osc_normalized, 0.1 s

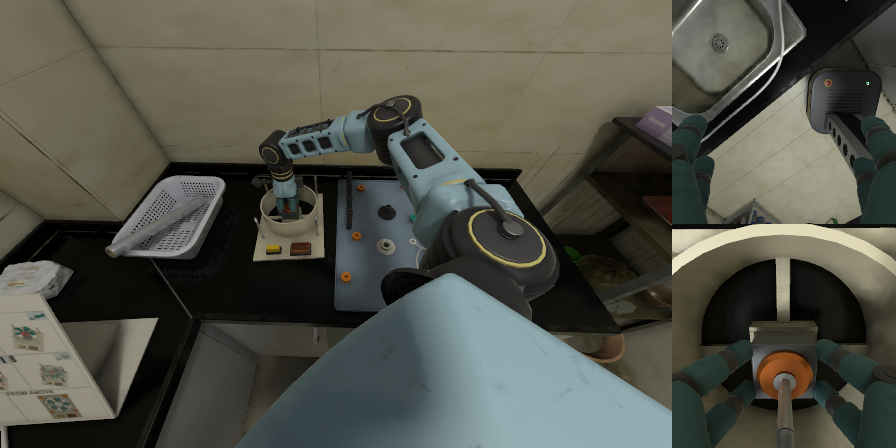R 551 -332 50, 0 0 -100, 71 -70 0, 43, tips 19 -29 130, 19 30 131, -19 30 131, -19 -30 131. L 231 392 330, 0 0 -100, 0 -100 0, 112, tips 19 66 131, 19 -66 131, -19 -66 131, -19 66 131. Base. Head -48 51. Camera 104 -56 598, 42 -46 -78, -74 -67 0

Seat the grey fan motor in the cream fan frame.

[-0.004, -0.003, -0.016, 0.000, 0.000, 0.000, 0.48, 0.000, 0.000, 0.000, 0.000, 0.000, 0.000, 0.000, 0.000, 0.000, 0.000, 0.000, 0.000, 0.000, 0.000, 0.000, 0.000, 0.000, 0.000, -1.00, 0.000, 0.000, 0.000, 0.000, 0.000, 0.000, 0.000, 0.000, 0.000, 0.000, 0.000, 0.000, 0.000, 0.000, 0.000, 0.000, 0.000]
